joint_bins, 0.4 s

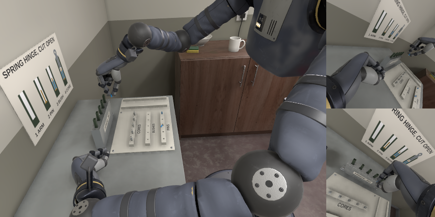R joints 47 21 -53 102 16 -89 54, 589 -70 144, 8 0 -100, 100 -2 8, 0, tips 15 38 124, 16 54 126, 6 44 72, -10 40 64, -21 39 59. L joints 44 30 -51 46 135 -63 -26, 592 140 68, -37 -86 -34, -92 40 0, 0, tips 14 -39 123, 21 -48 125, 4 -49 125, -12 -51 122, -28 -53 110. Torso joints 789. Base. Camera 436 547 499, -4 -81 -58, -100 7 -3

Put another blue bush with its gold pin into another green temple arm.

136 121 131 102 131 142 119 0 128 128 128 128 128 128 128 128 128 128 128 128 128 128 128 128 128 128 128 128 128 128 0 128 128 128 128 128 128 128 128 128 128 128 128 128 128 128 128 128 128 128
